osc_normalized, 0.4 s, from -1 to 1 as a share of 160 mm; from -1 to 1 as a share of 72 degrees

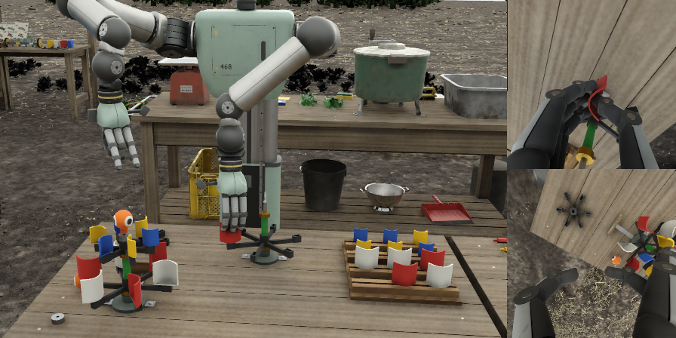R 554 -291 1131, -1 -1 -100, 81 59 -1, 36, tips 0 -27 129, 23 99 133, 0 26 131, -23 102 129. L 536 6 948, 20 4 -98, -92 -33 -20, 0, tips 0 9 145, 23 -1 145, 0 -9 148, -23 0 145. Base. Camera 1872 167 1550, -95 -7 -31, -8 100 1

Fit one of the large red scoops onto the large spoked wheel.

[0.000, 0.000, 0.000, 0.000, 0.000, 0.000, 0.43, 0.000, 0.000, 0.000, 0.000, 0.000, 0.000, 0.000, 0.000, 0.000, 0.000, 0.000, 0.000, 0.000, 0.000, 0.000, 0.000, 0.000, 0.000, 0.80, 0.000, 0.057, -0.002, 0.000, -0.061, 0.004, 0.000, -0.055, -0.002, 0.000, -0.067, 0.007, 0.000, 0.000, 0.000]
